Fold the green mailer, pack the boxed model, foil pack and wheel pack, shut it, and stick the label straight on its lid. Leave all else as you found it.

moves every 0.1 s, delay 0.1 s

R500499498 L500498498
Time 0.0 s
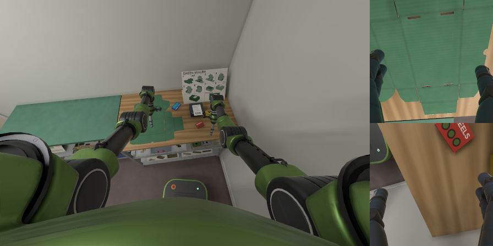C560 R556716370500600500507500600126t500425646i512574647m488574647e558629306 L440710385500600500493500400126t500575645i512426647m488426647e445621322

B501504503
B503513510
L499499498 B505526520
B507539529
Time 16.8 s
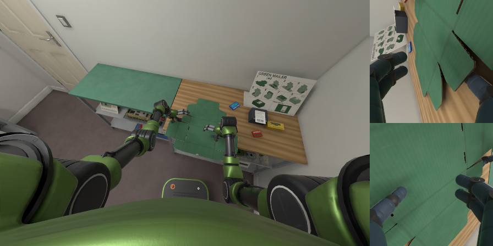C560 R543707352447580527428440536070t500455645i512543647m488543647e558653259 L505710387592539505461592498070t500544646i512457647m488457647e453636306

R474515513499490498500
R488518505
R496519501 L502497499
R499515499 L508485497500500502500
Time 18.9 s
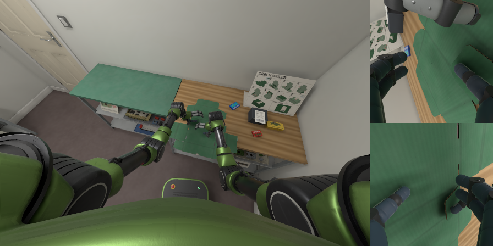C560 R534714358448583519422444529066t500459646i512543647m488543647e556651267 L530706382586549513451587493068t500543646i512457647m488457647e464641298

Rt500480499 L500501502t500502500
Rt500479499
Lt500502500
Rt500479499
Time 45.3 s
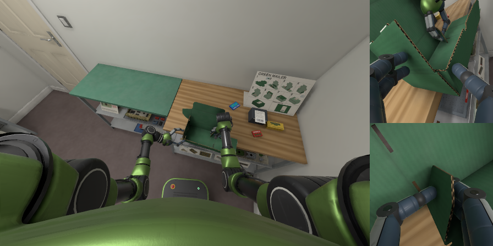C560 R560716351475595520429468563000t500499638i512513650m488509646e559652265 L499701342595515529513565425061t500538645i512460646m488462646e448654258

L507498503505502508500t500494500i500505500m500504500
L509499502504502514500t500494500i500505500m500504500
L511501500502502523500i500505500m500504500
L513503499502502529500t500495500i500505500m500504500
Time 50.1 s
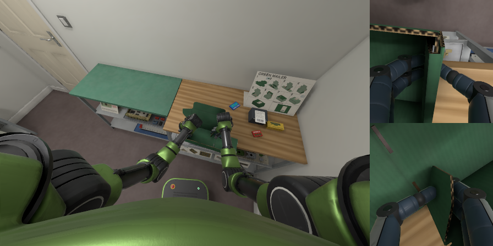C560 R561716351475595520429468563000t500499638i512513650m488508646e559652265 L506717352510599496406510533012t500514641i512484644m488484644e468648278

L503499501496501486500i500510496
L503498502496500486500t500483493i500510496
L503498502496500486500t500484493
L503498502496500486500
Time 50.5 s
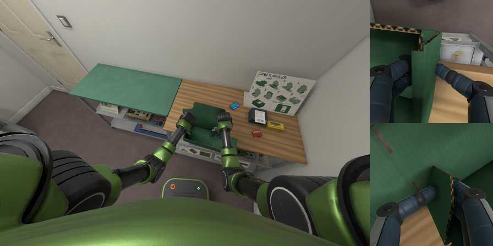C560 R561716351475595520429468563000t500499638i512513650m488508646e559652265 L505717352524597491409526532009t500512640i512486644m488486644e464649278

L502497502496501486500
L502497502496501486500t500482493i500513495m500512496
L502497502496501486500t500482493i500513495
L502497502496500486500t500482493
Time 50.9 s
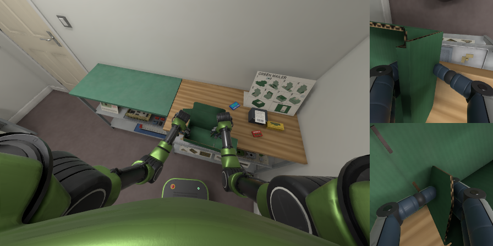C560 R561716351475595520429468563000t500499638i512513650m488508646e559652265 L505717352538592486414540531005t500510640i512488643m488488643e461650277

L502497502496500487500
L502496502497500489500i500513494m500511495
Li500514493m500512494
L504497501501500499500
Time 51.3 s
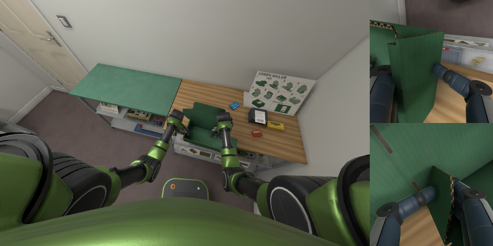C560 R561716351475595520429468563000t500499638i512513650m488508646e559652265 L504716352550585482420553528005t500509640i512487645m488487645e459650278

L504498500503500505500
L505499500505500510500
L505501500505501513500
L505502500505501514500
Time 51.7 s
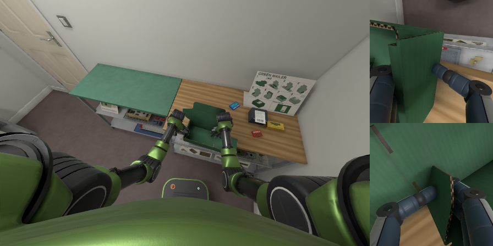C560 R561716351475595520429468563000t500499638i512513650m488508646e559652265 L504717352543589485416546529004t500509641i512487645m488487644e460650277

L505504501505500513500
L504504501504500509500
L504504501
hold
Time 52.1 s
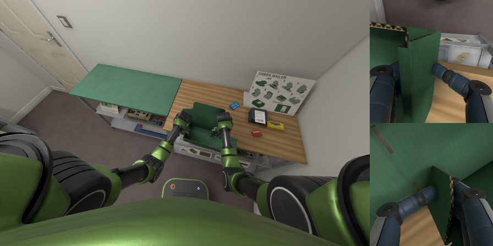C560 R561716351475595520429468563000t500499638i512513650m488509646e559652266 L504717353530595489411531532004t500508640i512487644m488487644e462649278

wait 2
Lt500485493i500515494
Lt500490496i500511496m500508497
L503505501t500495499i500507498m500504499
Lt500498501i500504499m500502500
Lt500500501i500503499m500501500
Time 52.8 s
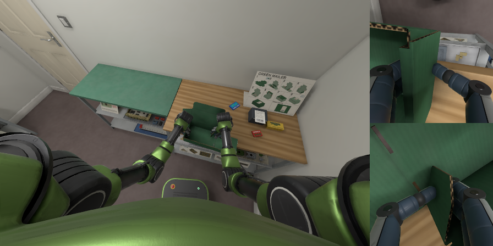C560 R561716351475595520429468563000t500499638i512513650m488509646e559652266 L504717353529595490410531532004t500508641i512487644m488487644e463649278

L503505500t500501501i500502499m500499500
Lt500501501i500501500m500498501
Lt500501501i500499500m500497501
Lt500498500i500500501m500500501
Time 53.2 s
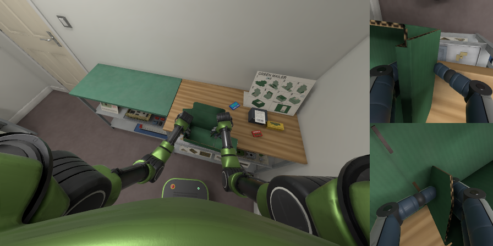C560 R560716351475595520429468563000t500499638i512513650m488509646e559652265 L505718353529595490410531532008t500512643i512487644m488486644e463649278

Lt500497500
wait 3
Rt500507497i500484493m500489495
Rt500501500i500499500m500499500
Rt500498500i500501500m500501500
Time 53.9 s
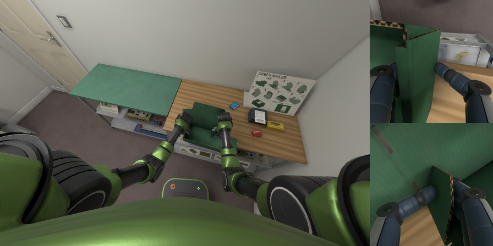C560 R560716351475595520429468563000t500499638i512514650m488509646e559652265 L505718353529595490410531532009t500512644i512486645m488486645e463649278

Rt500496501i500502500m500502500
Rt500496500i500502499m500503499
Rt500490503i500508498m500507500 Lt500497500i500502500m500501500
Rt500485505i500505498
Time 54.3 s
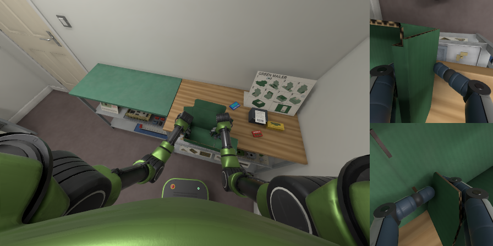C560 R560718350475595518429469563002t500495639i512517650m488512646e559652264 L505718352529595490410531532008t500511644i512486645m488486645e462649277

Rt500483506i500502498 Li500503499m500502499
Rt500490504 Lt500497499i500505498m500503499
Ri500498499
R500495498503494501500t500496502
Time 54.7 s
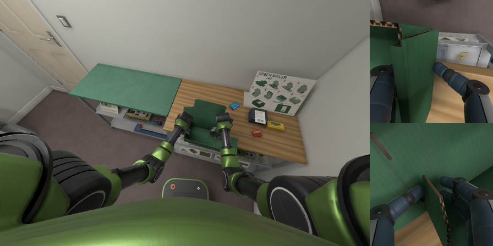C560 R560718350475595518428469563020t500481644i512520647m488518647e559652264 L505718352529595490411531532007t500510644i512486646m488486645e462649277

R500484496507484502500t500495502 Li500504499
R500471494511478504500t500495502
R498462494512477506500t500499500
R494458495512483512500
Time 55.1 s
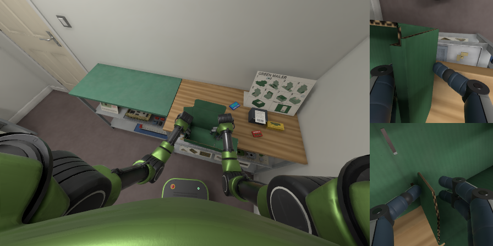C560 R559712349468593521420462546025t500476646i512519647m488518647e559653260 L505718352529595490411531532007t500510644i512486646m488486645e462649277

R489457498512492518500
R479461503510500523500
R468469509509503523500t500501500
R455476516508504522500
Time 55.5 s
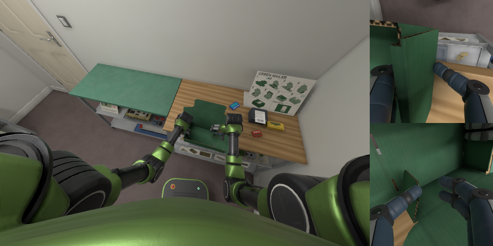C560 R554698349448581529426441533024t500477646i512519647m488518647e559654254 L505718352529595490411531532007t500510644i512486646m488486645e462649277

R445483521507504521500t500503500
R439488524506503519500t500503500
R436494525505503516500
R436499524504502511500
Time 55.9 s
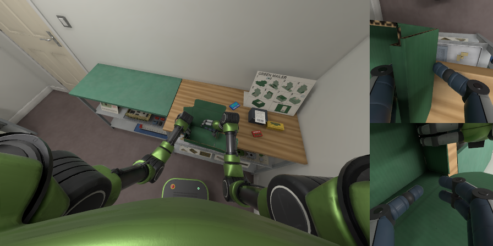C560 R536692357433564538444423530022t500480646i512519647m488518647e559653255 L505718352529595490411531532007t500510644i512486646m488486645e462649277

R436504522
R442507519
R452510515
R467509510
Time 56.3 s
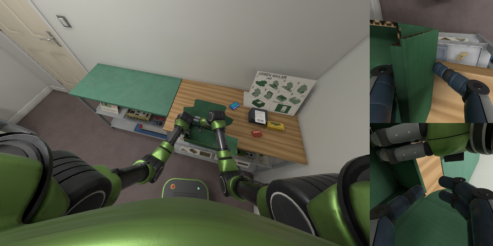C560 R515693365429558540450418529021t500480646i512519647m488518647e556652261 L505718352529595490411531532007t500510644i512486646m488486645e462649277

R482506504
R493502501
hold
hold
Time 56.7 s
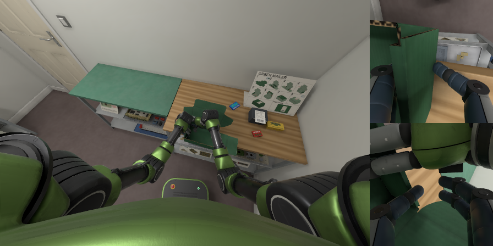C560 R509695367429558540450418529021t500480646i512519647m488518647e554652264 L505718352529595490411531532007t500510644i512486646m488486645e462649277

R502504498
R504509498
R504513497
R502513498
R501513499
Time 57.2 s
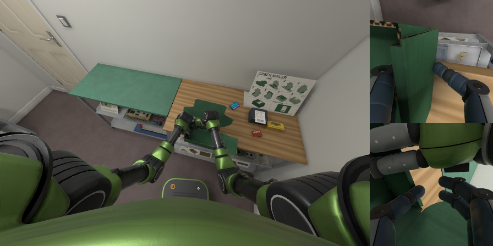C560 R510697366429558540450418528016t500485644i512519647m488518647e555652264 L505718352529595490411531532007t500510644i512486646m488486645e462649277

R500513499t500493502
R500511500t500489504
Rt500485505
R500507500t500481507
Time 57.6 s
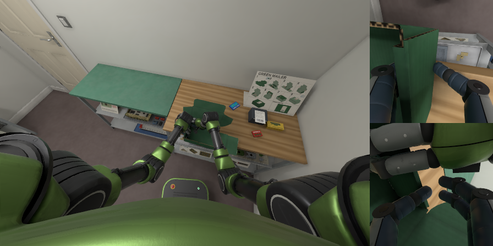C560 R510700367429557540450418528008t500493641i512519647m488518647e555652264 L505719353529595490411531532007t500510644i512487646m488487645e463649278

R500505500t500478507 Li500505498m500501500
R500499500t500475508
R500491500t500473508
R499485500t500472507
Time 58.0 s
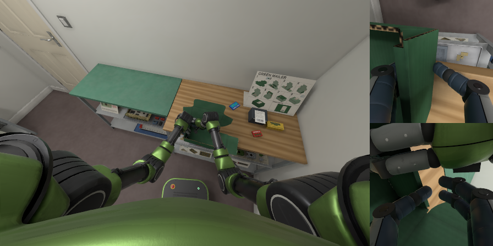C560 R510699367429558540450418528012t500489643i512519647m488518647e555652264 L505719353529595490411531532007t500510644i512487646m488486646e463649278

R499483499t500475505
R500488499
R501493498t500487501
Rt500494500
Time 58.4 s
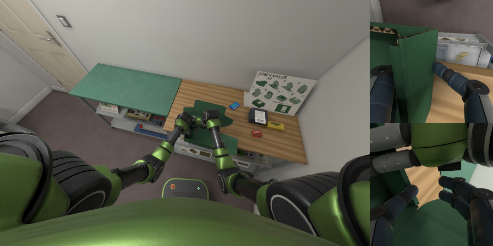C560 R510694366429558540450418529032t500470648i512519647m488518647e555652264 L505719352529595490411531532007t500510644i512486646m488486646e463649277

Rt500499500
Rt500503499
Rt500505499
Rt500508498
Rt500511498 Lt500498500i500504499
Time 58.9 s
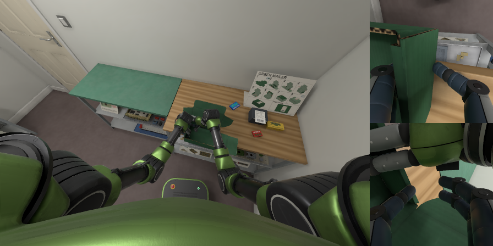C560 R510693366429558540450418529032t500470648i512519647m488518647e555652263 L505718352529595490411531532007t500510644i512486646m488486646e462649277

Rt500509498 Lt500499500i500501500m500501500
Rt500506499 Lt500501500i500499500m500499500
Lt500502500i500498500m500498500
R500500499t500502500 Lt500504500i500497500m500496500
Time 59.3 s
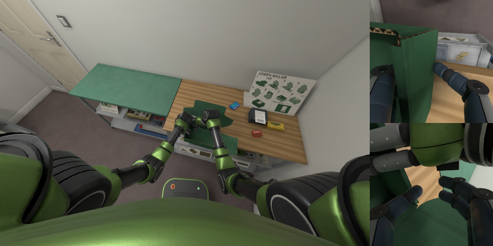C560 R510693366429558540450418529022t500479646i512519647m488518647e555652264 L505718352529595490411531532008t500510644i512485646m488486646e462649277

Lt500505500i500496500m500495500
Lt500509501i500494500m500494501
Lt500508501i500496500m500496500
Lt500506501m500498500
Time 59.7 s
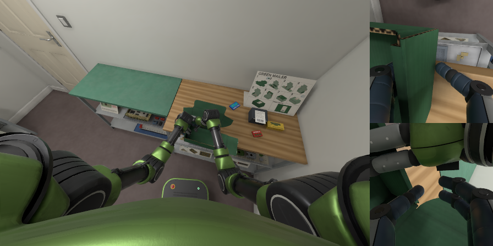C560 R510693366429558540450418529020t500481646i512519647m488518647e555652263 L505719352529595490411531532018t500516644i512481646m488481646e462649277

Lm500499500
R503498498 L500498499501500502500t500502500
R522493493500499501500 L503490498503499509500t500501500
R543487487t500499500m500501500 L506480498505498515500t500502500i500498500m500498500
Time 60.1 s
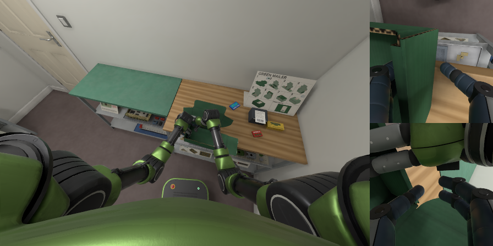C560 R511693366429558540450418529020t500481646i512519647m488518647e555652263 L505718352528595490410530532026t500522645i512479646m488479646e463649277

R558485481 L505465498504498511500
R561487476501500501500t500496500i500503500m500504500 L502454499501498502500t500503500i500497500m500498500
R558491470501502502500 L499445500498499492500
R555494464502504502500 L500444502495499486500t500501500i500499500
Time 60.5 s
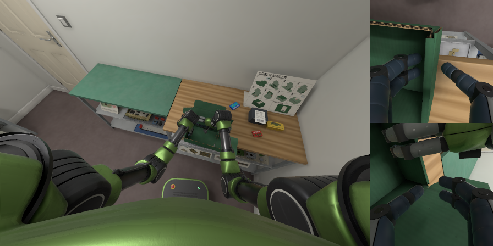C560 R526689361428557540451418528022t500480646i512519647m488519647e558653257 L506709352518598494407519531029t500524645i512477646m488477646e464649277

R552495459502505503500t500496500i500504500m500504500 L514455514494499483500
R550496456503506503500 L531472524494497482500t500498500i500502500m500502500
R547497454503506504500t500495500i500505500m500505500 L547494519494496482500t500496499i500503499m500503499
R544498454502507504500t500497500i500503500m500503500 L554514505495495482500t500497500i500503500m500503500
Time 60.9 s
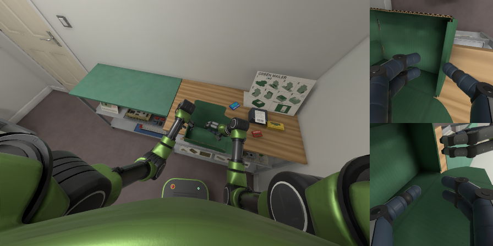C560 R546687348428553545455415528031t500475646i512523647m488523647e559654245 L511693356535593489411537528031t500525645i512476646m488477646e465647282

R538499454502507504500t500495500i500505500m500505500 L554534494496496485500t500496499i500503499m500503499
R532499455503506504500t500497500m500503500 L549547492498496488500t500490497i500508498m500507498
R525502458504505505500t500494500i500506500m500506500 L537553495499497492500t500499500i500501500m500500501
R520507461504504505500t500498500i500503500m500503500 L525553497499497495500t500495498i500505499m500504499
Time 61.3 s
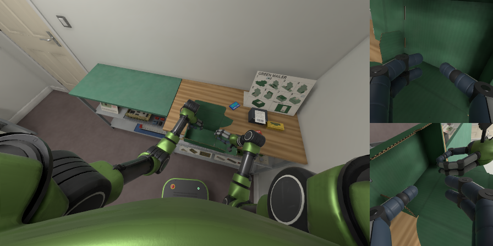C560 R560687331430548553462412529041t500470646i512529647m488528647e550653230 L531704356553584486419555521018t500517643i512482645m488482645e470644287

R515517463505503507500t500494500i500506500m500506500 L513545499t500504502i500498501m500498501
R511526463506503507500t500497500i500503500m500503500 L505535499t500498500i500501500m500502500
R507535463507503508500t500493500i500507500m500507500 L501520499t500494499i500504499m500505499
R503538465506502507500 L499510499501500500500t500503502i500498501m500499501
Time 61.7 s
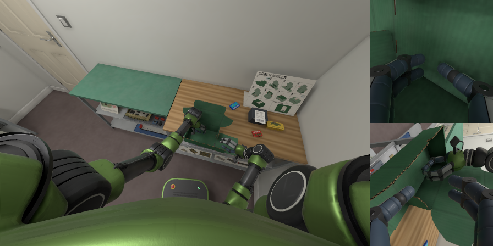C560 R566693318428538558471408525051t500465646i512533647m488533647e541651226 L536718356556582487420557519015t500514643i512483645m488483646e473642290

R500529475504502505500 Lt500509504
R499517487502501503500t500492500 Lt500516506
Rt500488501 Lt500519507
Rt500485501 Lt500522507
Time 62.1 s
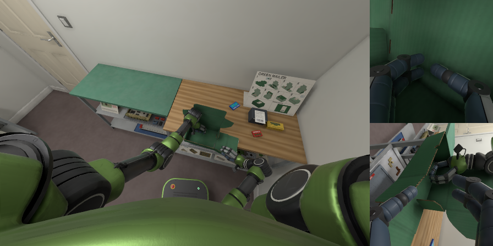C560 R567701312428531562476405520050t500471644i512538647m488538647e538650228 L536718358556582488421558519009t500507640i512481646m488482646e474642292

Rt500482502 L500507498t500524508
Rt500480502 Lt500527508
Rt500493500 Lt500524506
Rt500503500 Lt500525505
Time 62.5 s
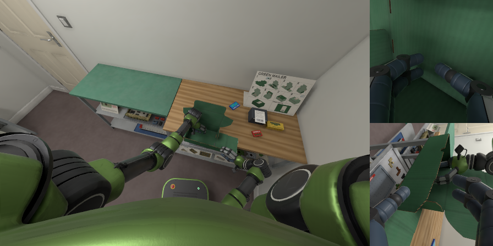C560 R566702311427530562477405520065t500456646i512538647m488538647e537650227 L536718357556582487420557519015t500513643i512481646m488482647e473642291

Rt500506500 Lt500526505
Rt500505500 Lt500526505
R500500501 Lt500527505
Lt500527505
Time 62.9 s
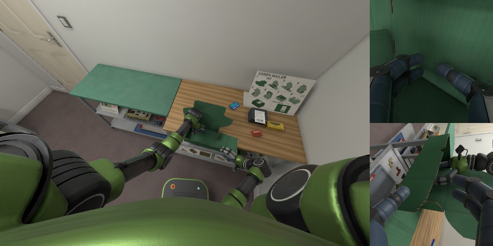C560 R566702311427530562477405520061t500460646i512538647m488538647e537650227 L536718357556582487421558519018t500516644i512481646m488482647e473642291

R500500501 Lt500528505
Lt500529505
Lt500530505
Lt500530505
Lt500531505
R500503507 L497510498
R501509518499502499500 Lt500532504
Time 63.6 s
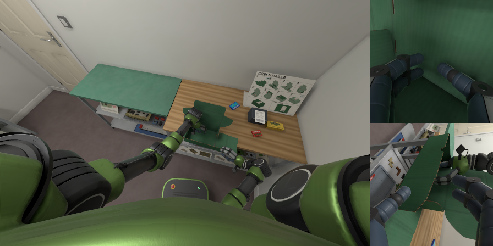C560 R566702312427531562477405520061t500461646i512538647m488538647e538651228 L537717358556582487421558519019t500517645i512481646m488482647e473642291

R503511529498499498500
R505507538498491497500 Lt500532504
R502502543498483496500
R494499544497478495500 Lt500533503
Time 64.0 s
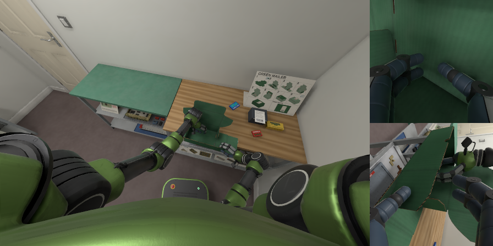C560 R568705323424534555473406520060t500461646i512538647m488538647e548653234 L537717358556582487421558519019t500518645i512481646m488482647e473642292

R483498540497476495500
R472498534497475495500 Lt500533503
R464499525498475495500 Lt500533503
R459500515499476495500
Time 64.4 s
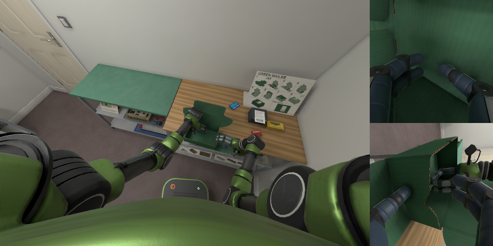C560 R560704334413540530463408514061t500460646i512538647m488538647e559654246 L537717357556582487421558519020t500519645i512481646m488482647e473642291

R458500503499478495500
R459501492499481496500 Lt500534503
R467501488500486497500t500501500
R480501491
